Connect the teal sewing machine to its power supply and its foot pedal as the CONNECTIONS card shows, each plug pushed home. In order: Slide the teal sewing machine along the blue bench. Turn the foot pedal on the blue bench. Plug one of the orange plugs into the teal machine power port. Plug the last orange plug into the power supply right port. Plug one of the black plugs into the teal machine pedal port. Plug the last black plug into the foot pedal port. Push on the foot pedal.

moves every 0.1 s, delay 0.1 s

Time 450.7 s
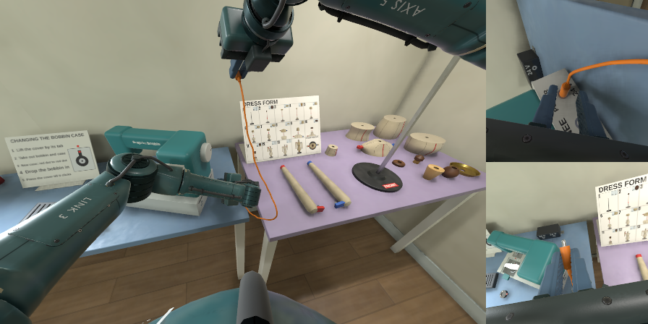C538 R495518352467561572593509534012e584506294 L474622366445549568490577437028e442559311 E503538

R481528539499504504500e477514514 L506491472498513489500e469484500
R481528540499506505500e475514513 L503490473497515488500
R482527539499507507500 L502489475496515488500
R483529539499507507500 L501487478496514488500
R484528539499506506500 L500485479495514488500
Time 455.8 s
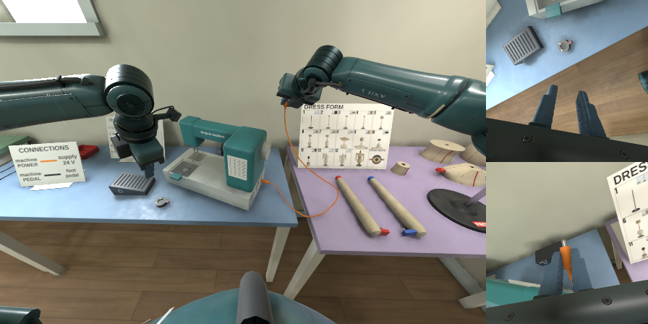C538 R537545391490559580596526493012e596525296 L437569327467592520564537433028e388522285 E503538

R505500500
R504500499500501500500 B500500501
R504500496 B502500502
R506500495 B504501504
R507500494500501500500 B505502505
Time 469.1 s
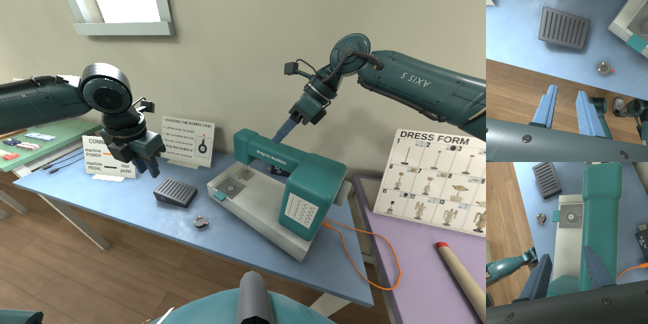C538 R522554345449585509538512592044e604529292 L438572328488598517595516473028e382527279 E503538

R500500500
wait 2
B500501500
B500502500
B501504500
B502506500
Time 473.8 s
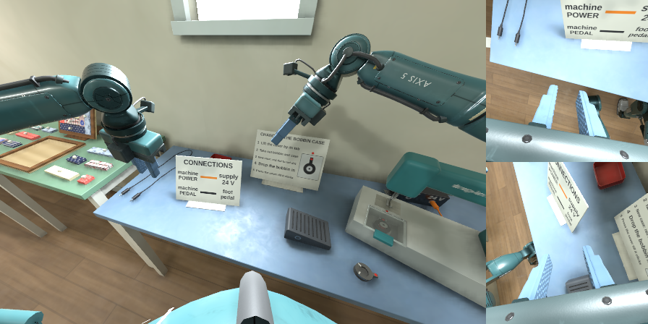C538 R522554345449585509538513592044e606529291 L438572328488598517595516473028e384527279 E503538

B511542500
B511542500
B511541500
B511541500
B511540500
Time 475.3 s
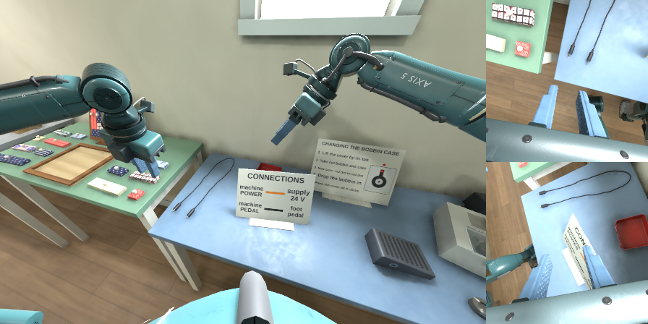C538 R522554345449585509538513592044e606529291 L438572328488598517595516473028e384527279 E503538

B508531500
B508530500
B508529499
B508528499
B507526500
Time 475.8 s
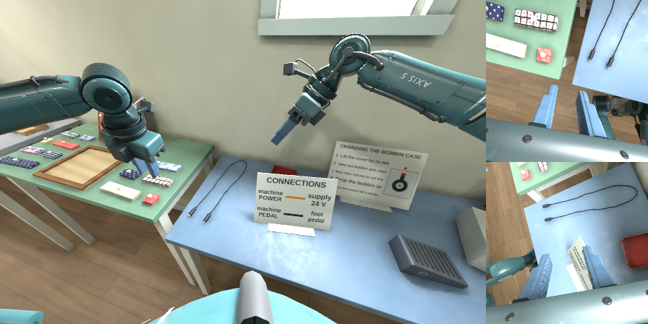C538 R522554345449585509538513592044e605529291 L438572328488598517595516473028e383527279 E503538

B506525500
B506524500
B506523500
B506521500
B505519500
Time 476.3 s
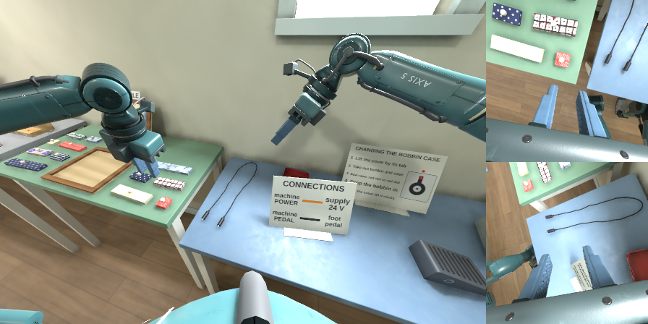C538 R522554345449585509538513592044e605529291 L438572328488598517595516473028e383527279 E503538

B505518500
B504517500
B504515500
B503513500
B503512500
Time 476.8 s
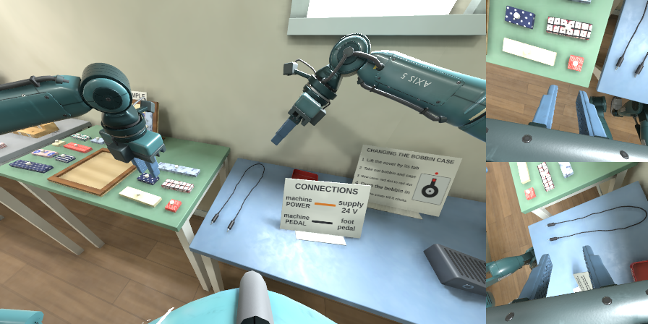C538 R522554345449585509538513592044e604529292 L438572328488598517595516473028e383527279 E503538

B503511500
B503509500
B502507500
B501505500
B501504500
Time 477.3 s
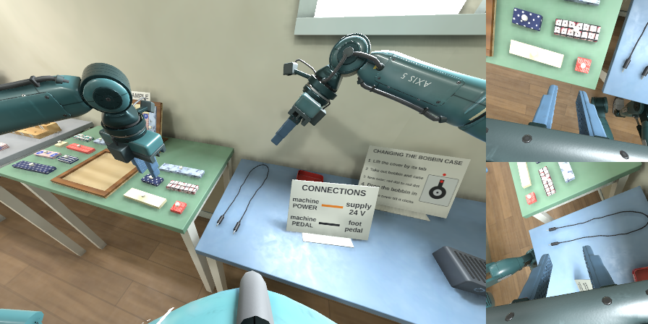C538 R522554345449585509538513592044e604529292 L438572328488598517595516473028e382527279 E503538

hold
hold
hold
hold
hold
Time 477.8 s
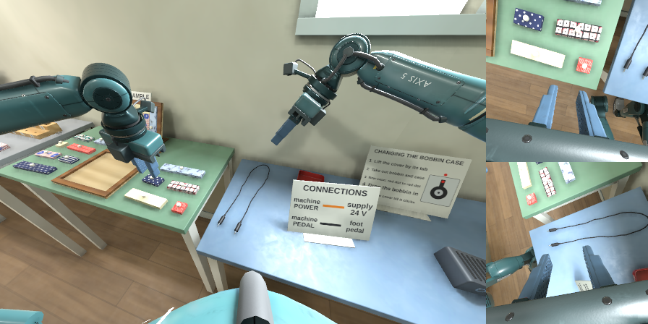C538 R522554345449585509538513592044e604529292 L438571328488598517595516473028e382527279 E503538

R496509497501494499500
R491520493501488498500
R486530490501481497500
R484535489502476497500
R483538488503474497500
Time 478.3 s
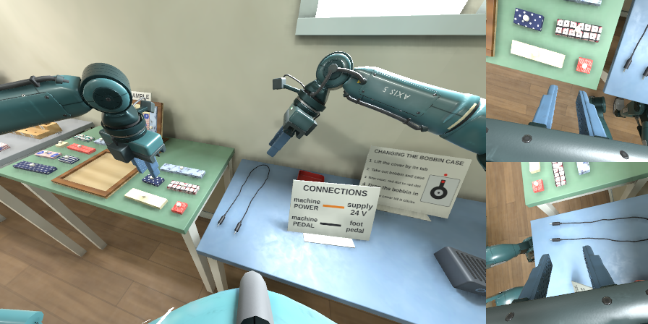C538 R518563342451587500518510598044e601532294 L438572328488598517595516473028e382527279 E503538

R483539487503473497500
R483539486502472498500
R483540487502472499500
R483540487501472500500
R483539487501472500500
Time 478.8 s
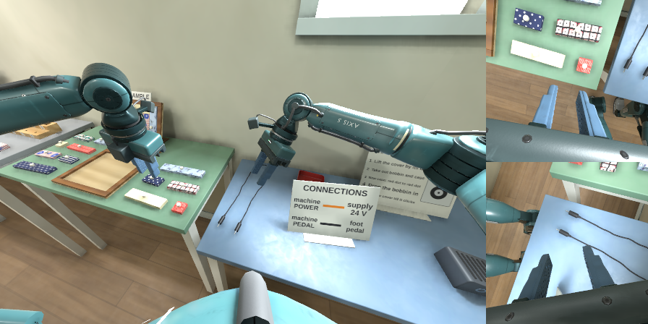C538 R509584335459589481469506595044e592542300 L438572328488598517595516473028e382527279 E503538

R483539488501472501500
R483539488501472502500
R483539488500472503500
R484537488500473503500
R485534489500476503500
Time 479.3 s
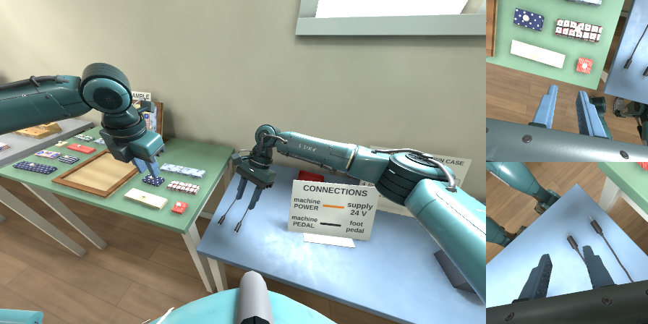C538 R500605329470588463426503567044e578554304 L438572328488598517595516473028e382527279 E503538

R487530490499479503500
R490522493499484503500
R494516495499488502500
R497509498500493501500
R499503499
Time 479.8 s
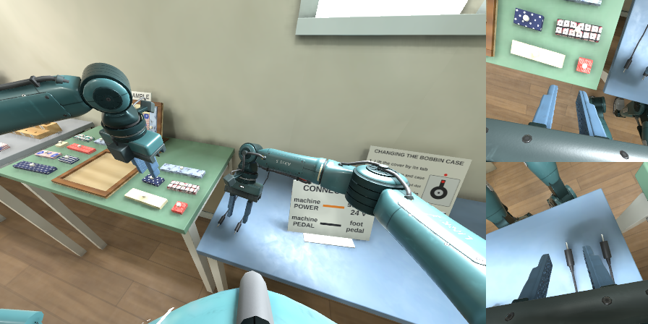C538 R495618325480586454409500541044e566561305 L438572328488598517595516473028e382527279 E503538

hold
hold
hold
hold
R491499505500501500500
R482498510
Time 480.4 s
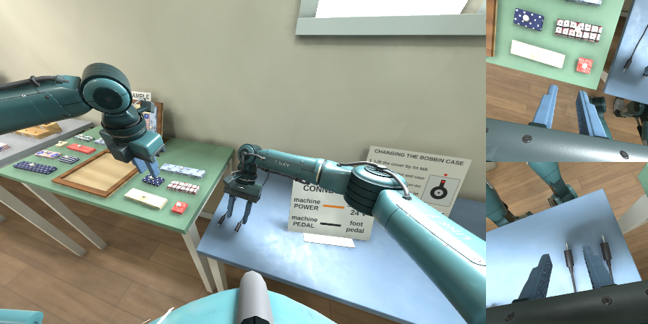C538 R495618325480587454409500541044e565562305 L438572328488598517595516473028e382527279 E503538

R475497512500501500500
R473497513500502500500
R476498511
R482499509
R491499505500500500500
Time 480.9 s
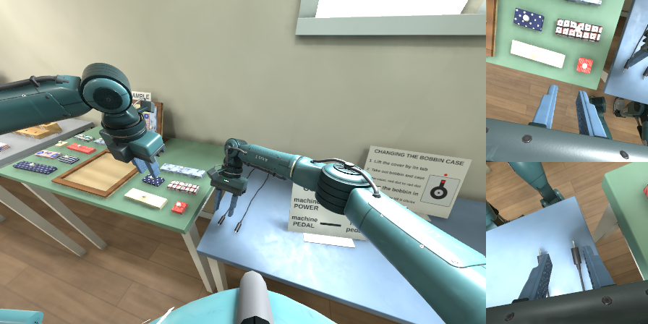C538 R482617332479586455410500543044e549560305 L438572328488598517595516473028e382527279 E503538

hold
R500500500
hold
R500502500500500500497
R500509500
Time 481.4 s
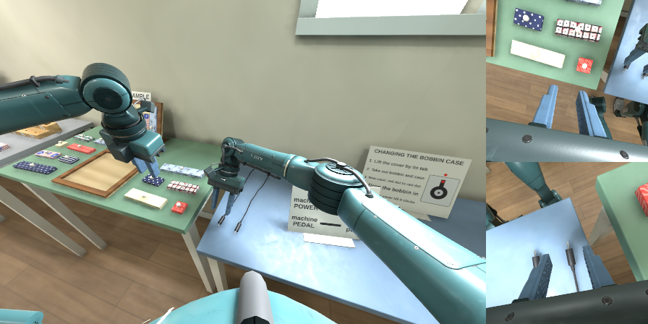C538 R481616332479586455410500543044e545560305 L438572328488598517595516473028e382527279 E503538

R500517500500500500495
R499520500
R499520500500500500497
R500517499
R500515499501500500497
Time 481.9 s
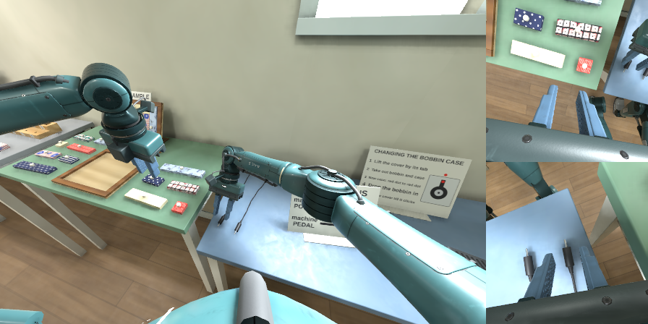C538 R481625333479586454410500543035e542563303 L438572328488598517595516473028e382527279 E503538

R500512500
R500511500
R500507500
hold
hold
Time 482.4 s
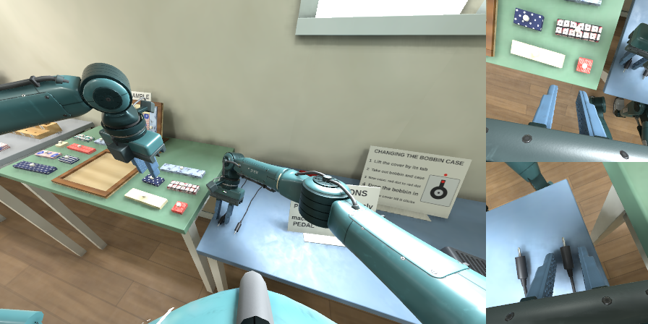C538 R480630332479587455409500543032e540566302 L438571328488598517595516473028e382527279 E503538

R500501500500500500468
hold
hold
hold
hold
hold
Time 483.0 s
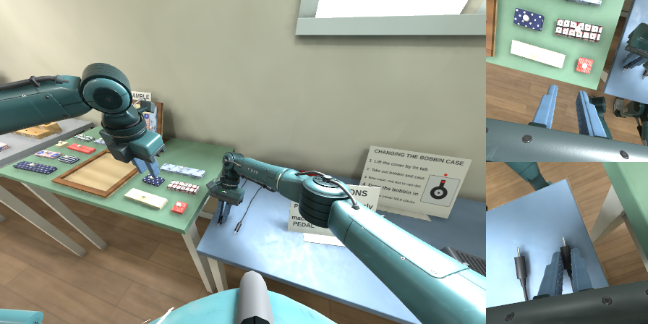C538 R480630333478587455409499543012e540566302 L438572328488598517595516473028e382527279 E503538

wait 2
R501490502
R503479505
R508470515503504502500
R515468524506508504500
R520466532508512507500
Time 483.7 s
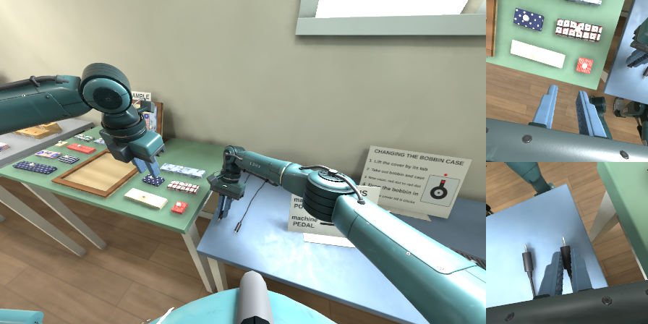C538 R482623335477587457410498544012e544562304 L438572328488598517595516473028e382527279 E503538

R521467536509514508500 L502501500500500500503
R522467538510515509500 L509508500498500500500
R522467538510515509500 L518516499496501501503
R523468538509515509500 L528524499493501502500
R524468538509515509500 L534529498490501502500
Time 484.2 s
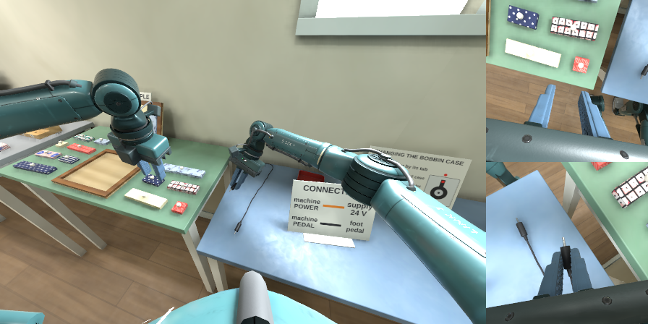C538 R493605354456588480426477563012e565555306 L442575328488598514595516472034e384527283 E503538

R525467538509514510500 L538532498487501502500
R526467539509514510500 L540533497486502502505
R526468538509514510500 L540533497485502502500e543511532
R525468537509514510500 L540533497484502502503e545514529
R524470534508513510500 L540533497483502502500e548518526
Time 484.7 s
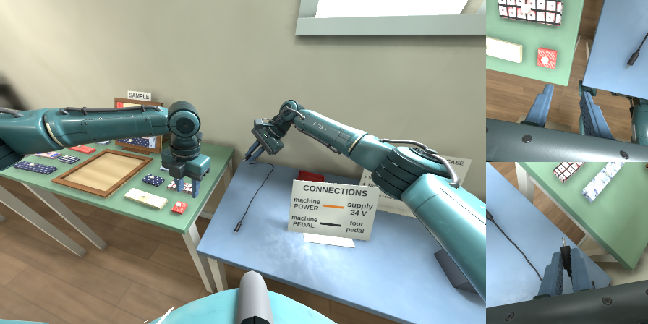C538 R506587374439579507450455574012e577551305 L462591327484598491593512466039e403532300 E503538

R521473529506512509500 L540533497484502501500
R516479522505509507500 L540532497485502501500
R511484516504506505500 L540531497486501501500
R506492509 L537529498489501500500
L531526499491501500503
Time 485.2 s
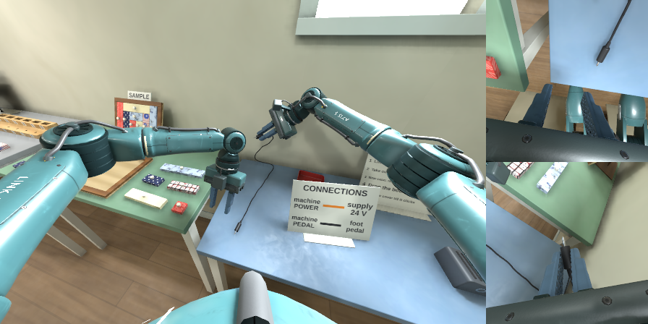C538 R516574387432568527472441575012e582549304 L483608326480591464592504461042e429544311 E503538

L524520499494501500500
L517514499496500500500
L509507500
hold
hold
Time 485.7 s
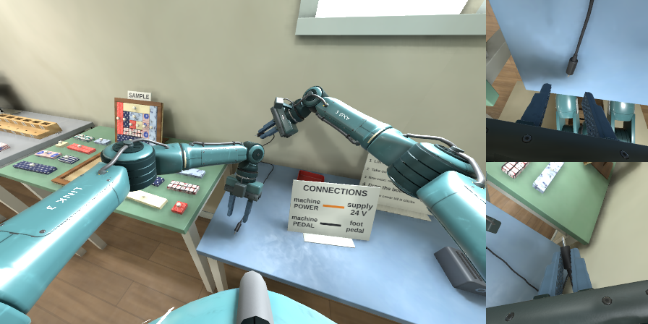C538 R516573388431567528472440575012e582548304 L495618325480586454592500460045e444552312 E503538

R500500500500501500500 L500500500
hold
hold
hold
L500509500500501500497
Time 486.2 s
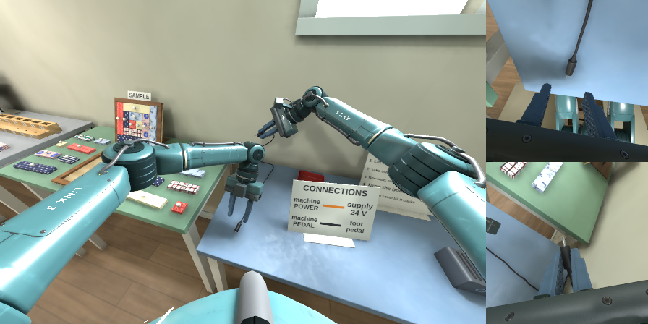C538 R516573388432567529473440576012e582548304 L495618325480587454592500460045e444552312 E503538

L500517500
L500521500500500500496
L501519500501500500493
L500517500e504506499
Re501497500 L500515500e504504499
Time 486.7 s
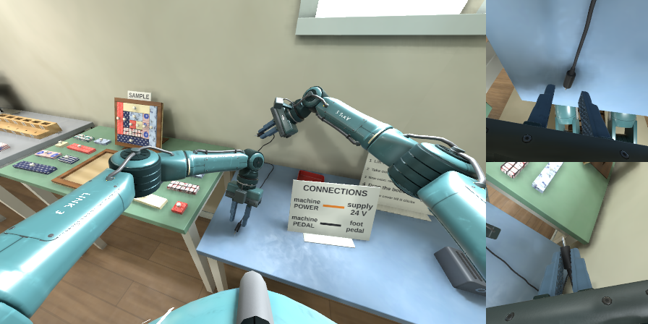C538 R516573388432567529473440576012e582548304 L495626325480587455591500459035e446557311 E503538

L500513500
L500510500
L500506500
L500502500500500500497
hold
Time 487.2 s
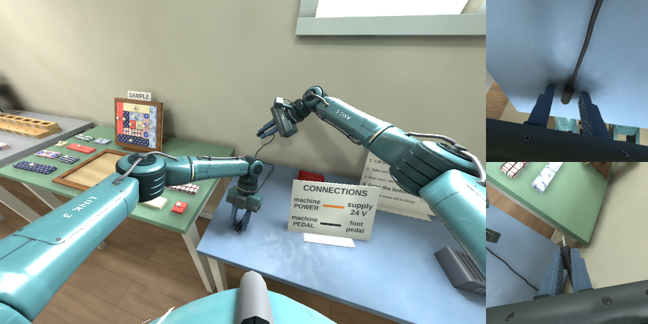C538 R516573388432567529473440576012e582548304 L495632325479587455591501459035e448559311 E503538

L500500500500500500469
hold
hold
hold
hold
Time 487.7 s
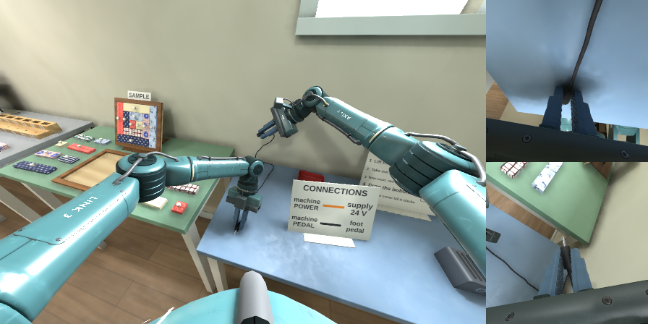C538 R516573388432567529473440576012e582548304 L495632325479587455591501459013e448559311 E503538

hold
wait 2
R502491494 L501490502
R505482488501500499500 L500478503
R509473482501501498500 L494466502502500499500
R511469478500502498500 L485461500504501499500
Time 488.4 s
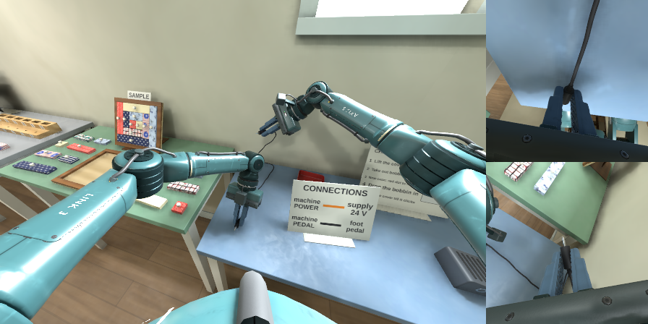C538 R518568385433568529473440575012e586546303 L495626326479587455591501459012e447557311 E503538

R513465474500502497500 L478457500507500498500e462468502
R514464473501502496500 L476455498509500498500
R515465472501502496500 L475454498510500498500
R516466471500502496500 L475454498510501498500
R518467470500503495500 L476454499511501498500
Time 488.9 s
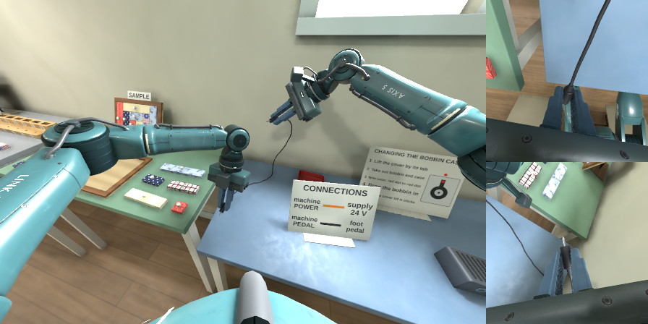C538 R525551370438571533472441576012e600537296 L483602325483594470591504459012e428541311 E503538

R519467470501503494500 L477454499512500498500e467468486
R520469469501503493500 L477453499513500498500
R522471469501503493500 L477453499514501498500
R524474468501504492500 L478452500516501498500
R526476468501503491500 L479451500516501498500
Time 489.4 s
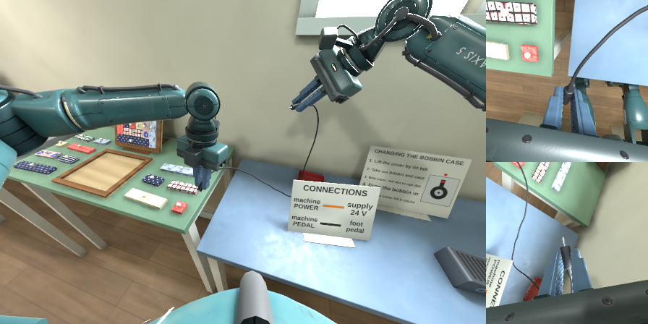C538 R536535354449577538470442576012e610528286 L471577325486599494591510459012e410526303 E503538

R529479468501503491500e516485477 L479451500517501497500
R532483469501502491500 L480451500517502497500
R536488469501502492500 L481450500518503497500
R538491471501501493500 L482450500517503497500e479483474
R540495474501501494500 L483449499516503498500
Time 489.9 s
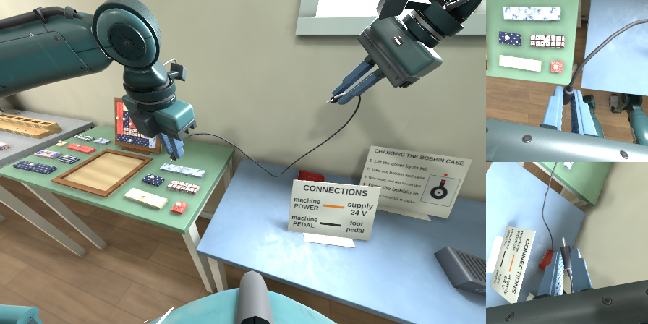C538 R553526337463582543466445576012e619522274 L460551324492596526590518460012e396516290 E503538

R539497476500500495500 L486449498515504498500
R536500479500500496500 L491453496512506497500
R533501482500500497500 L496459495509507497500
R526501487500500498500 L500469494505505498500
R519501491 L504478494
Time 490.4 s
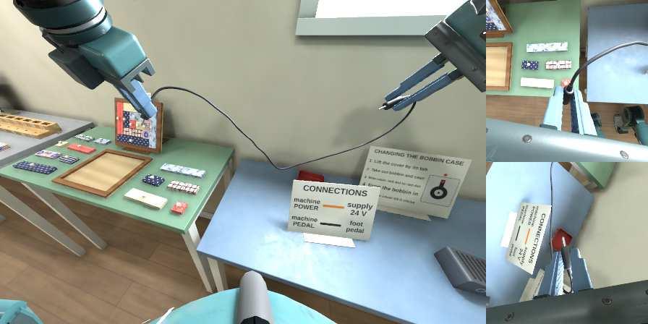C538 R572525326469584544462447575012e628526260 L455527322501588547587523457012e389510280 E503538

R510501495 L504489496
hold
R500500500500500499500
L500500500
hold
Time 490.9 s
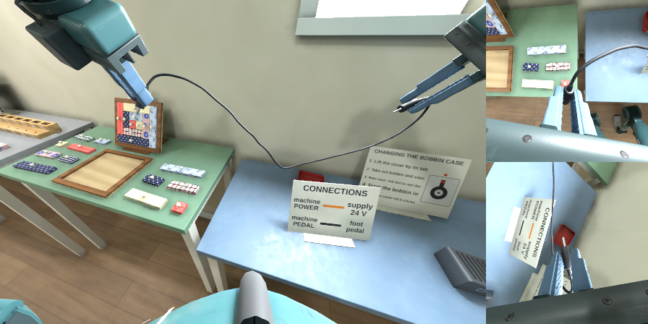C538 R575525324470585544461447576012e630527257 L456523321501588548587523456012e390508280 E503538

hold
hold
hold
hold
hold
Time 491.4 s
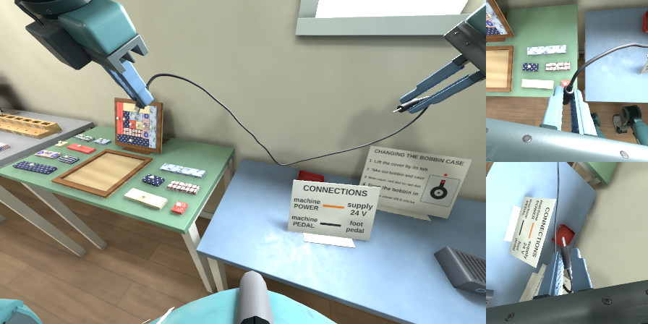C538 R575525324470585544461447576012e630527257 L456522321501588548587523456012e390508280 E503538

hold
hold
hold
hold
hold
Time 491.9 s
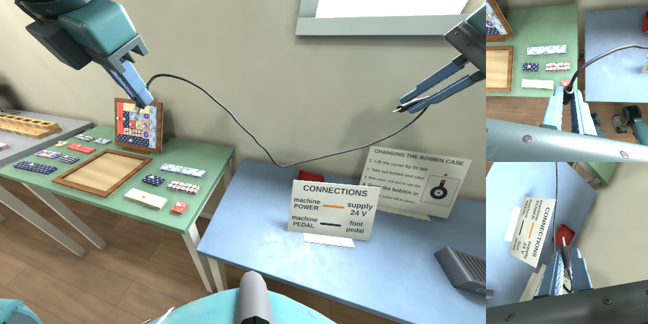C538 R575525324470585544461447576012e630527257 L456522321501588548587523456012e390508280 E503538

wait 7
B500499499
B499495497
L500500500 B499490494
B498485491
B497480487
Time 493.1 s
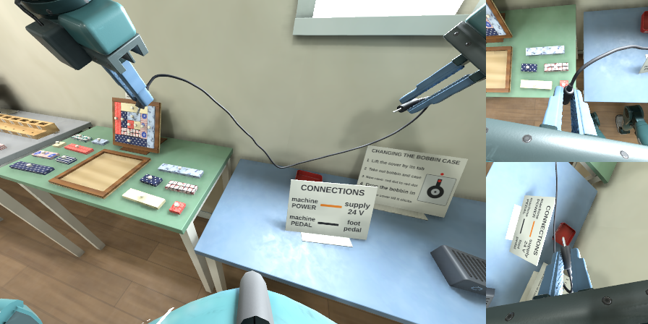C538 R575525324471585544461447576012e630527257 L456523321501588548587522456012e391508280 E503538

B496476484
B496472482
B496469480
B495466478
B494464477
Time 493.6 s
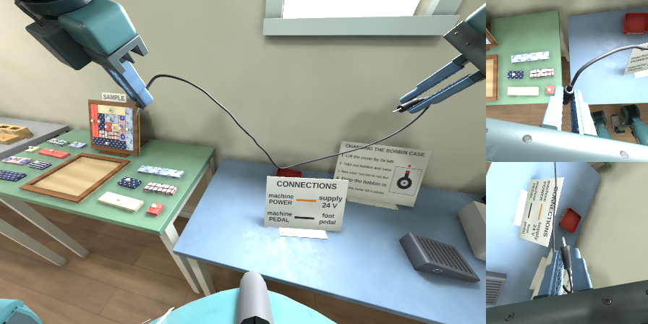C538 R575525324470585544461447576012e630527257 L456523321501588548587523456012e390508280 E503538

R500500500 B494462476
B494462475
B495462476
B495464477
B495466478
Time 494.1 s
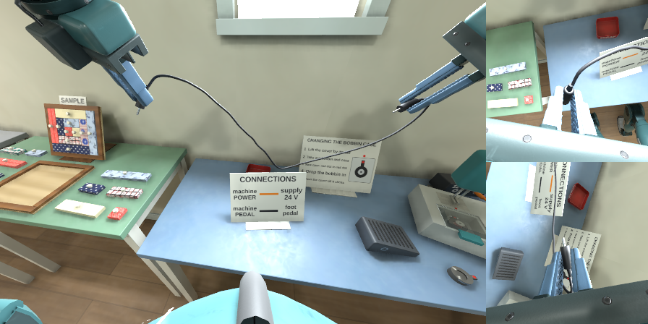C538 R575525324470585544461447576012e630527257 L456523321501588548587523456012e390508280 E503538

B495468479
B496470481
B496474483
B497479486
B497484489
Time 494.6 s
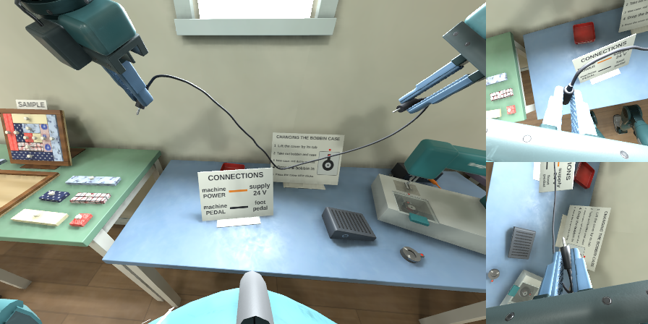C538 R575526324470585544461447576012e629527257 L456523321501588548587523456012e390508280 E503538

B498488492
B499493496
B500497498
B501496498
B501491495
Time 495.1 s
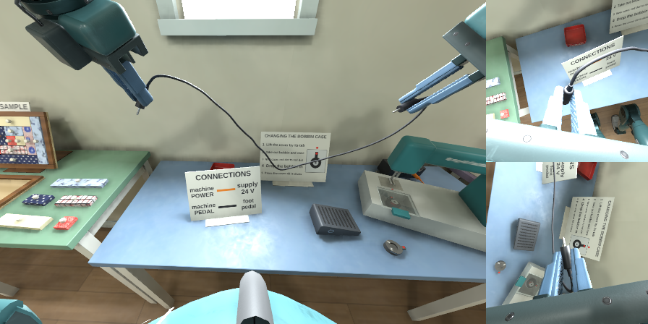C538 R575525324470585544461447575012e629527257 L456522321501588548587523456012e390508280 E503538

B502485491
B502480487
B503476485
B503473483
B504469481
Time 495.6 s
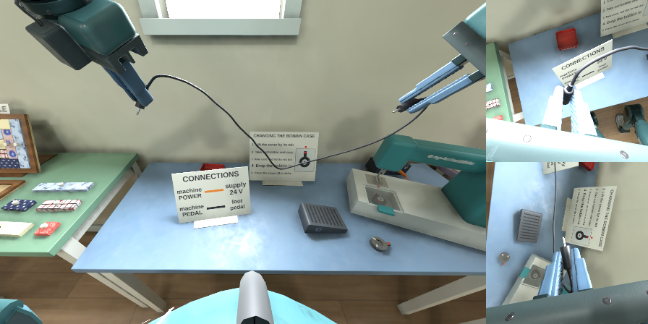C538 R575525324470585544461447576012e630527257 L456523321501588548587522456012e390508280 E503538

B504466479
B504464478
B503463477
B504462476
B504462476
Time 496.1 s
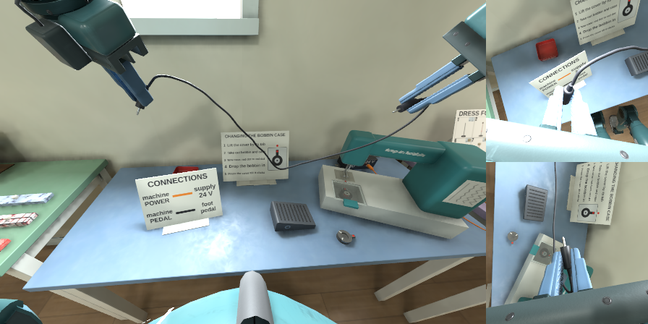C538 R575525324470585544461447576012e630527257 L456523321501588548587523456012e390508280 E503538

B504463477
B504465478
B503467479
B503470481
B503473483
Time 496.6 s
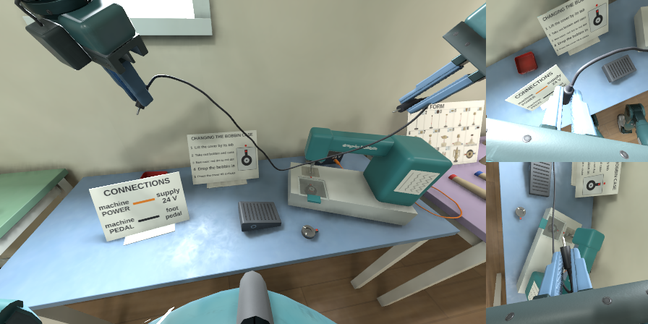C538 R575526324470585544461447576012e629527257 L456523321501588548587523456012e390508280 E503538

B503477486
B502481489
B502486492
B501492494
hold
